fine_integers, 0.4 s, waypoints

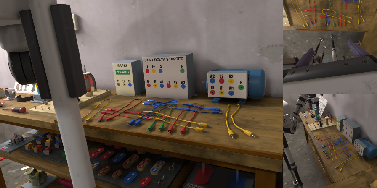R 446 -185 466, 1 0 -100, -4 -100 0, 110. Base. Camera -287 -426 343, 93 26 -26, 24 -97 -11
44575,-18467,46602,31368,-564,154,11000,0,0,0

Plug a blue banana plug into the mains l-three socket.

48454,-18530,41585,30331,-6799,1647,5729,0,0,0
